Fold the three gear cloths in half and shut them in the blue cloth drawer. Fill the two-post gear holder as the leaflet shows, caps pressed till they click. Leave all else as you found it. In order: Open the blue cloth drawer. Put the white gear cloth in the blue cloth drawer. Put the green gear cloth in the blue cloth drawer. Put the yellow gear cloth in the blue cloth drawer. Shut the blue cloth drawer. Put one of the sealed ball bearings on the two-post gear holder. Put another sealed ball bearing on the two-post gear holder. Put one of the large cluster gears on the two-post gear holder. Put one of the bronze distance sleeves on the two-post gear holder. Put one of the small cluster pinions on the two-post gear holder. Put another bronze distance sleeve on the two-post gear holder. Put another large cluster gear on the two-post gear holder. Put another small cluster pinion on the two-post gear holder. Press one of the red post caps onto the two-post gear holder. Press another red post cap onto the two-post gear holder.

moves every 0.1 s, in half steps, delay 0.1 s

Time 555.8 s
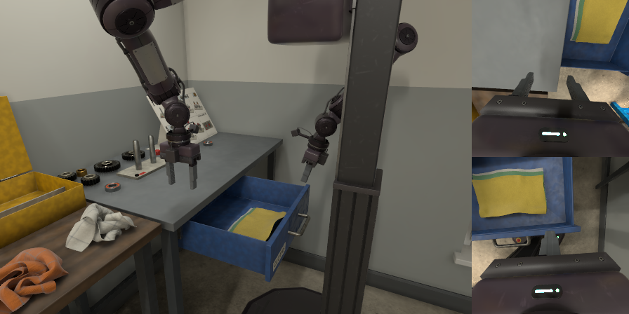C519 R562604493476596512546501589000e633487506 L461588452500600500589500454068e453474392

R519508498505500511500
R525510498506500513500
R530512498509500516500
R530514500510500518500e499504507
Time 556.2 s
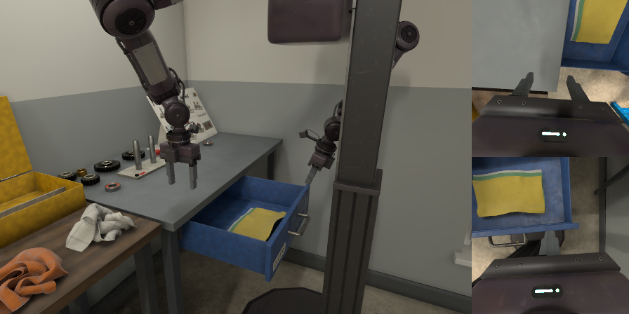C519 R566606492468593516546500589000e634486506 L461588452500600500589500454068e453474392

R530516498510500518500e496510515
R526520500510500518500e492514501
R518528501510500518500e485520485
R509538500510500518500
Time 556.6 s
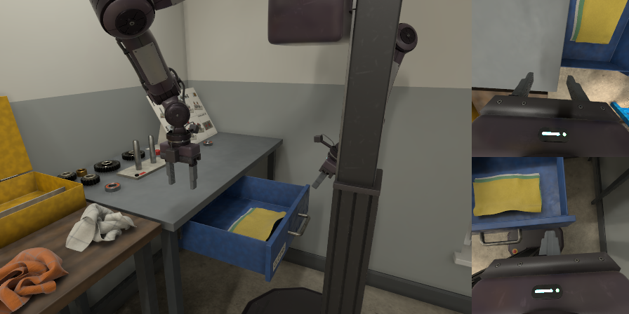C519 R572610492456587523546500589000e633488506 L461588452500600500589500454068e453475392

R503546501509500516500
R497550503509500516500
R495546504506500515500
R496536502505500511500
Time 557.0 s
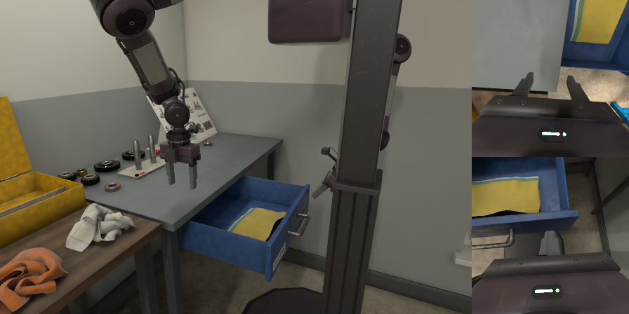C519 R571620493445579529546499589000e626495500 L461588452500600500589500454068e453474392

R494524502
R493516505
hold
hold
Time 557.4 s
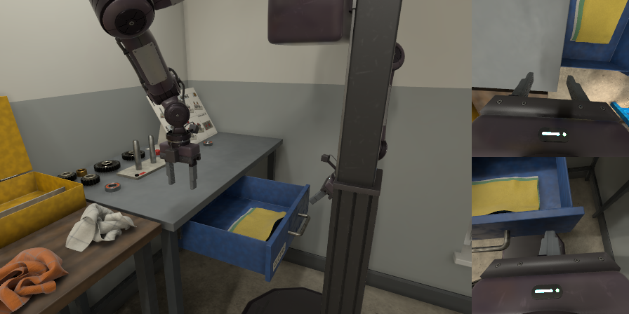C519 R570625494443576530546500589000e620501497 L461589452500600500589500454068e453474392

R502500499
hold
R500500500
R494500502
R488500507
R480500513
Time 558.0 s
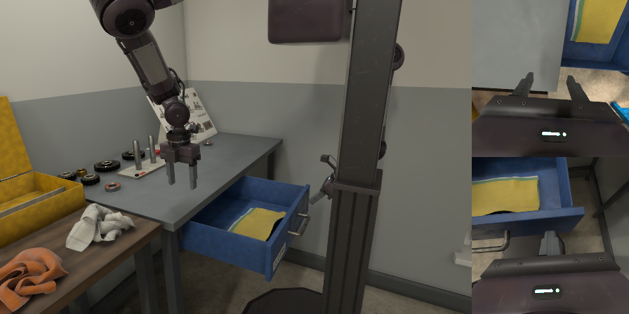C519 R569625494443576530546500589000e620501497 L461588452500600500589500454068e453474392

R472500516
R467500519
R449500529
R442500532
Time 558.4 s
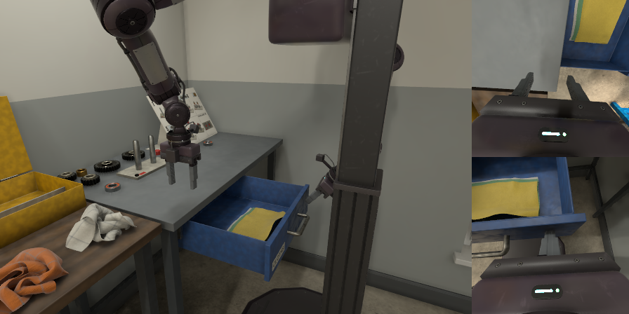C519 R566625496444577529546500589000e620501499 L462588452500600500589500454068e453474392

R442500532
R444500531
R444500531
R446498530
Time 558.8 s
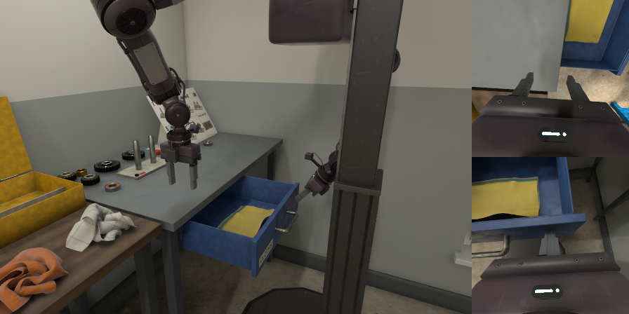C519 R557625500444577529546500589000e619503501 L461588452500600500589500454068e453475392

R446498530
R445498530
R444498531
R445498530
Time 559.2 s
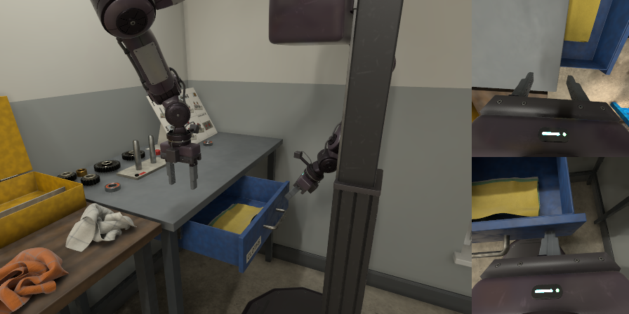C519 R548625504444578529546500589000e616505504 L461588452500600500589500454068e453475392

R444498533
R446498532
R446498532
R446498532e475516517
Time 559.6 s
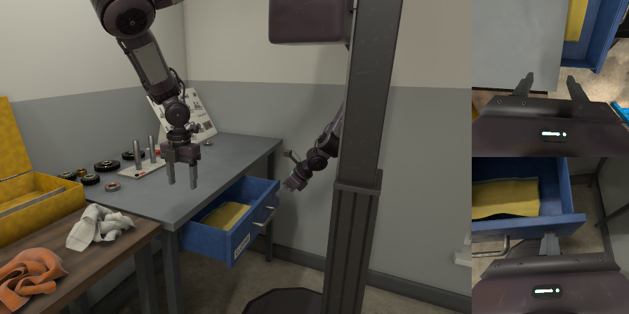C519 R540625509444578529545500589000e614507506 L461588452500600500589500454068e453474392

R446498532e475516517
R446498532
R446498532
R446498532
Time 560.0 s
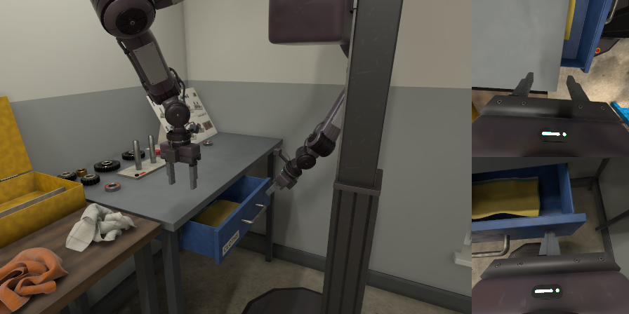C519 R531625513444577529545500589000e610510508 L461588452500600500589500454068e453474392

R446498532
R448498531
R448498531
R454498529
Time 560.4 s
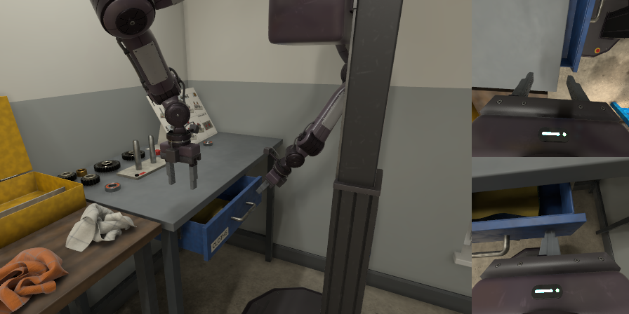C519 R522625518444577529545500589000e606512510 L461588452500600500589500454068e453474392

R461498526
R468498522
R475498517
R482498514
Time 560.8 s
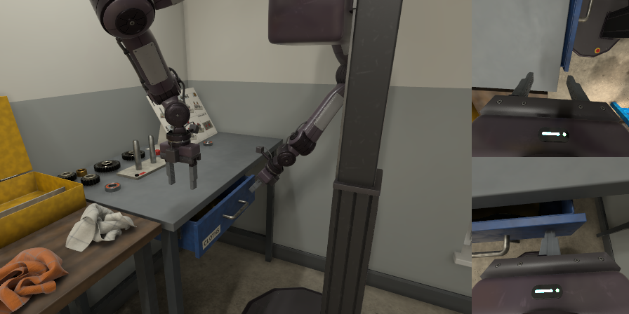C519 R516625521444577529545500589000e602514511 L461588452500600500589500454068e453474392

hold
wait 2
R486498513
R484498513
R483498516
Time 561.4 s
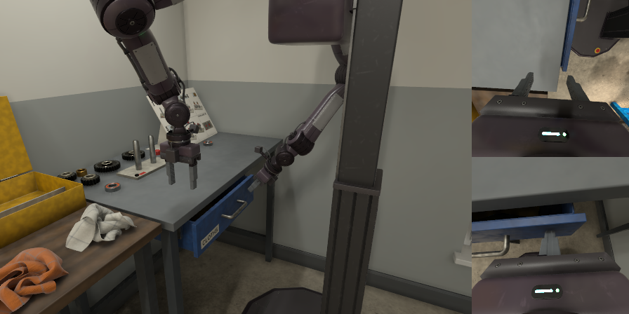C519 R515625521444577529545500589000e602514511 L461588452500600500589500454068e453474392

R481498517
R479498518
R479498518
R481498517502502504500
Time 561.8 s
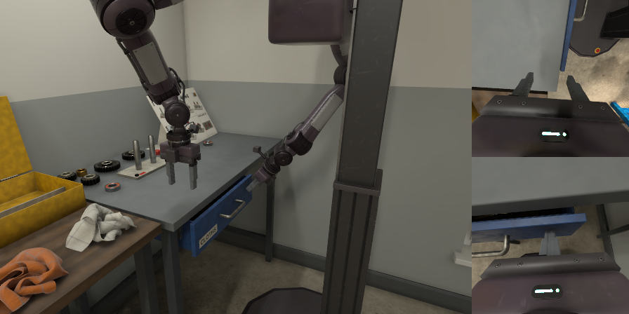C519 R513625522444577529545500589000e601514511 L461588452500600500589500454068e453474392

R481498517
R479498518
R480498520
R480498520
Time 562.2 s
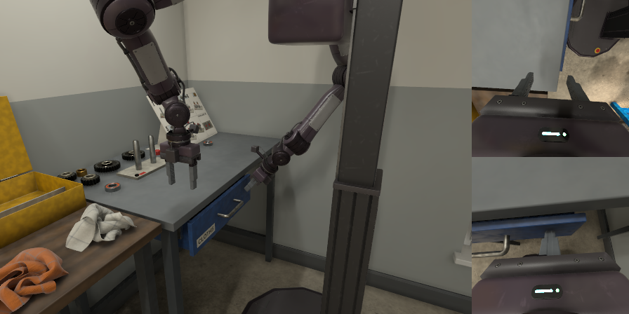C519 R511625523443577529545500589000e599515512 L461588452500600500589500454068e453474392

R480498520
R480496520
R480496520
R480496520
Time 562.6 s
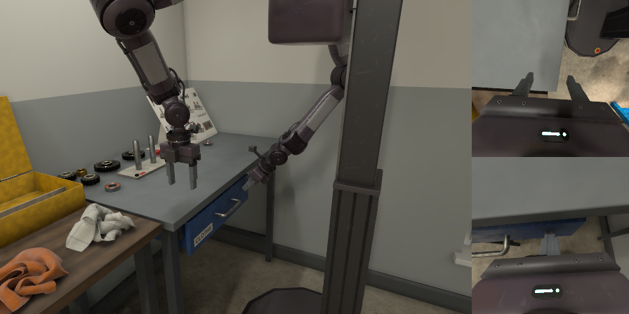C519 R509625524443577529545500589000e598515512 L461588452500600500589500454068e453474392

R480496520
R480496520
R479496522
R479496522
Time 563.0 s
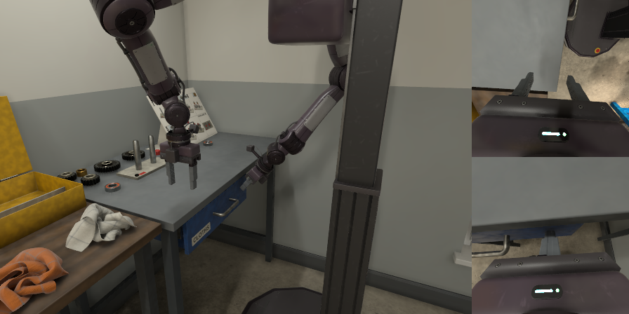C519 R507625525443577529545500589000e597516513 L461588452500600500589500454068e453474392

R479496522502504506500
R474496525
R471496528
R499502503500500500500
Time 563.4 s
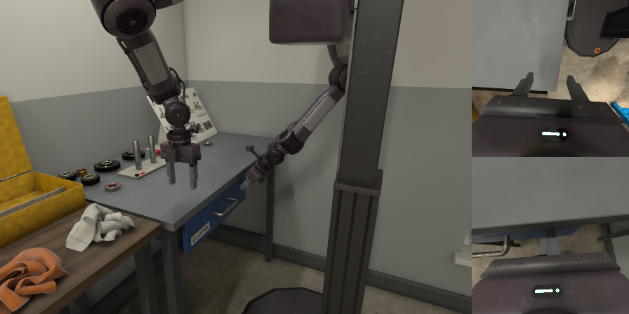C519 R507625526444577528546501589000e596516513 L462588452500600500589500454068e453474392

hold
hold
hold
hold
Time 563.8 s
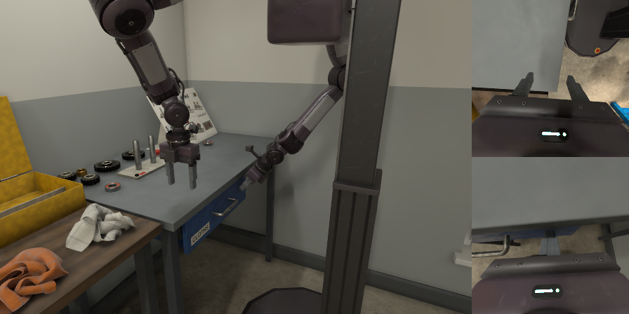C519 R507626525444578528545501589000e597516513 L461589452500600500589500454068e453474392

hold
R499498503
R512492497 L500500500
R525484493500500500500 L499500498
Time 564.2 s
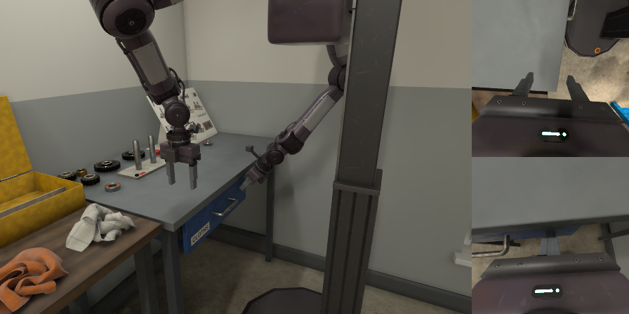C519 R507626525444578528545501589000e597516513 L461588452500600500589500454068e453474392

R538478488500496496500 L499498494
R539474490499492494510 L500498491
R532472497499486487509 L499498492
R522472506500480480513 L496500491
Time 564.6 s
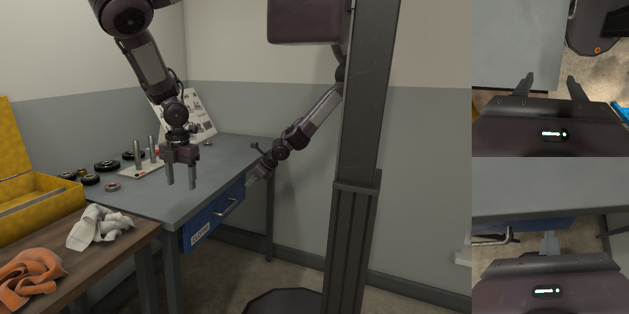C519 R513621524445579526543500590000e604512514 L461589451500600500589500454068e453474391

R517472508499476478500 L496500491
R517472508499476477517 L496500491500500500503
R519472509499476478500 L498500490
R518472507499476478516 L498500490
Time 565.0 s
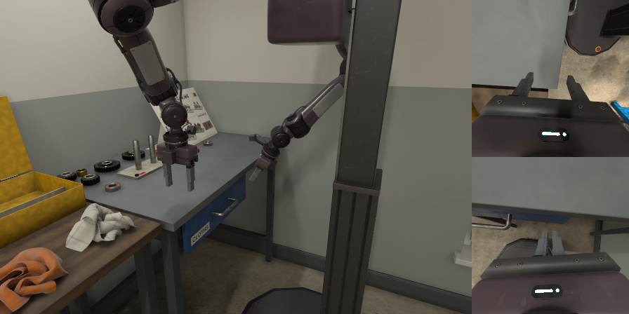C519 R517615525455588518527494596008e610508523 L460589449500600500589500454068e453474389

R518470507499478478500 L498500490
R519470509499478478522 L498498490
R519472509499476477500 L496500491
R519472509499476477507 L496500491
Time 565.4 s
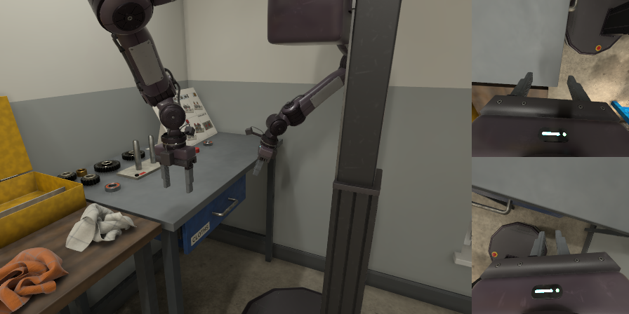C519 R521609527468594510508492599028e612504531 L459589447500600500589500454071e454473388

R517470510499478478500 L498500490
R519470509499478478506 L498500490
R518472512499476478500 L498500490
R515474520500474480504 L498500490
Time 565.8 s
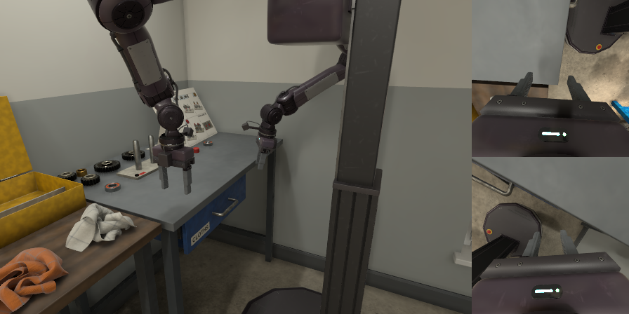C519 R525602529483598505489493599041e612503535 L458589445500600500589500454071e454473386

R509480531501472487500 L496500491
R503486542499470492505 L496500491
R497490549498468496500 L496498491
R497492549498468496504 L498498490
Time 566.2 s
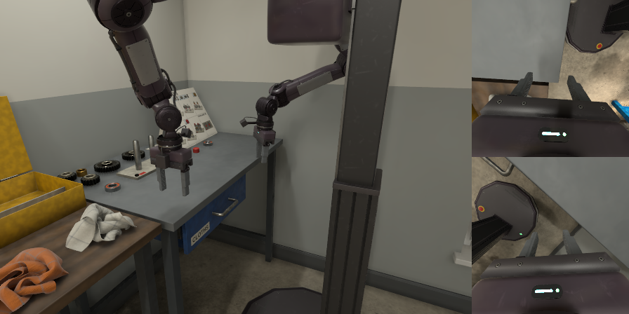C519 R527598536493600503467494594050e609504536 L456589443500600500589500454071e454472385

R498492551500468496500 L498500490
R498492551501468497505 L498500490
R498492551501468497500 L496500491
R498492551500468496504 L496500491
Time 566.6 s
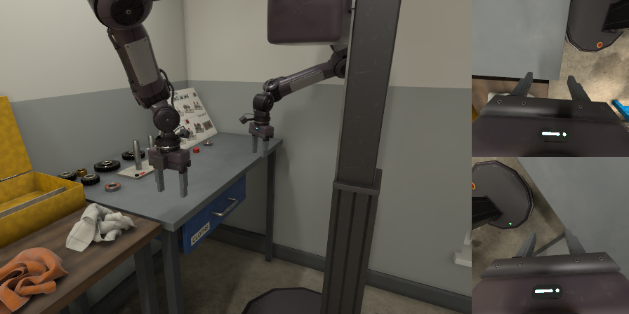C519 R526596547494600501445496583059e605504542 L456589441500600500589500454071e455472383

R496490552498468496500 L497500488
R496490552499470498505 L497500488
R498492551501470497500 L498500490
R497492549500468496503 L498500490
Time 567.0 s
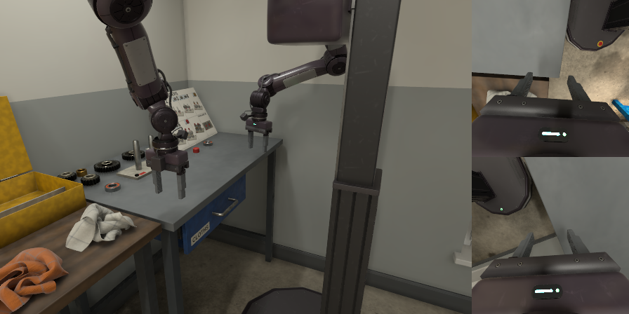C519 R525594559497600500426497568068e600502550 L454590439500600500589500454071e455471382

R497492543501472497500 L498500490
R497492534501478497500 L499500492
R501494523499484498500 L499500494
R501496517500490500500
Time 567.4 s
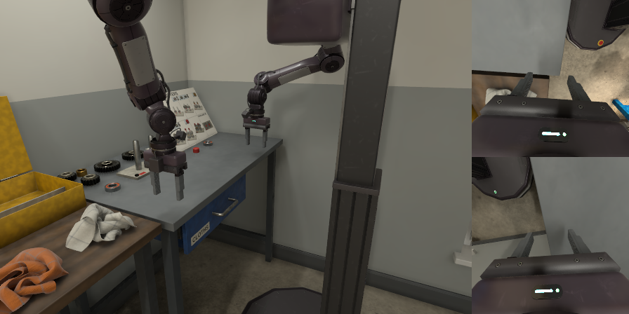C519 R524593569499600500414499551071e596499556 L454590437500600500589500454071e456471380

L501498497
L501498497
hold
hold
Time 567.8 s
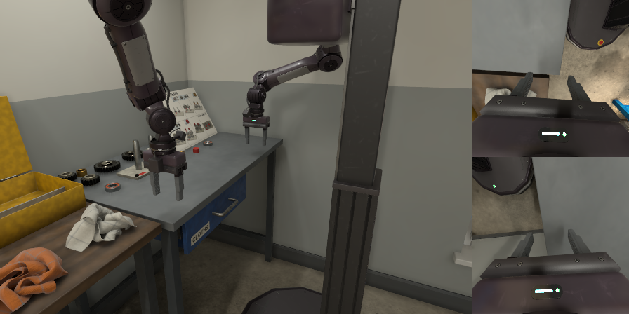C519 R524592571499600500412500547071e595499557 L453590437500600500589500454071e456470380

hold
hold
hold
R502496499500498500500
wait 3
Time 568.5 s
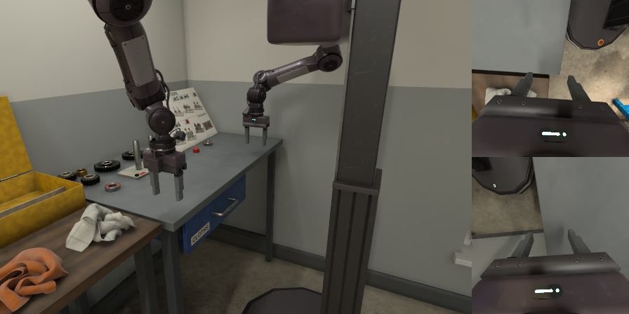C519 R524592571499600500411500546071e595499557 L453590437500600500589500454071e456470380

B501500500
B507499500
B514497500
B522495500
B529493500
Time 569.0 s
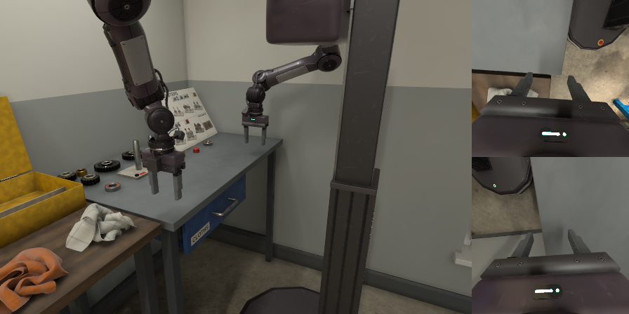C519 R522592572499600500411499546071e592499559 L452590438500600500589500454071e453470382

R498502501 B536492500
B540491500
B544490500
B547490500
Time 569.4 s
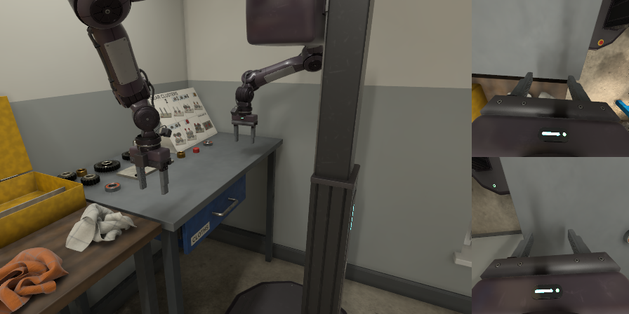C519 R510592583500600500411500546071e580499568 L439590449500600500589500454071e441471392

B550490500
B551489500
B551489500
B549489500
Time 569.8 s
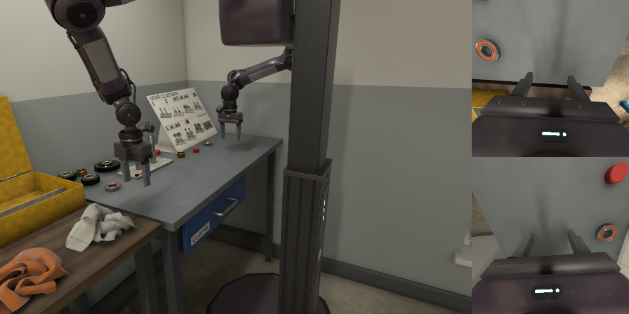C519 R493592597499600500411500546071e564499583 L422590463500600500589500454071e424470406

B547490500
B544490500
B539491500
B534493500
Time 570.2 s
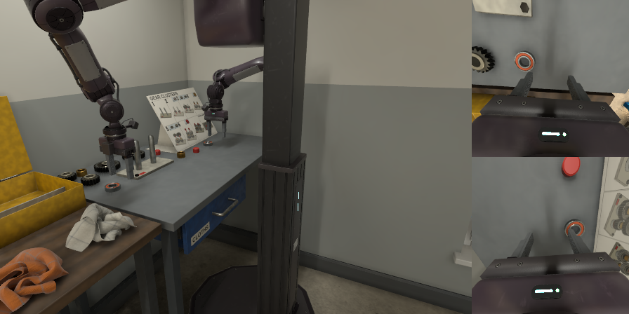C519 R476592611500600500411500546071e547499596 L405590477500600500589500454071e408470420

B528495500
B521496500
B514497500
B507498500
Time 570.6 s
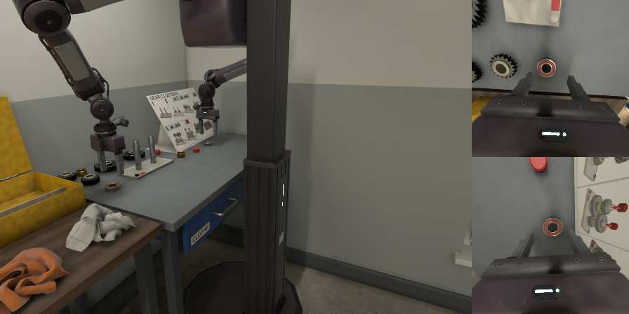C519 R466592619500600500411500546071e537499605 L395590485500600500589500454071e398470428

hold
hold
hold
hold
